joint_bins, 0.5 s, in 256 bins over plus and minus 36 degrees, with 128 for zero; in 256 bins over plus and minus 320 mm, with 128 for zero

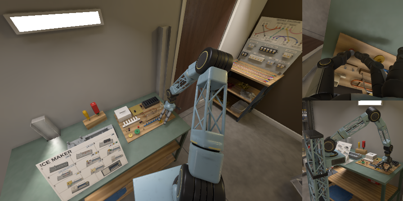R joints 31 51 21 104 -32 31 -117, 693 -163 42, 0 0 -100, -62 79 0, 9, tips 0 -17 176, 30 125 156, 0 15 178, -30 125 156. Torso joints 632. Base. Camera 20 184 928, 70 -17 -69, -24 -97 0

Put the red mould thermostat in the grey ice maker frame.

128 128 128 128 128 128 128 0 128 131 127 128 128 128 128 126 128 128 128 128 128 128 128 128
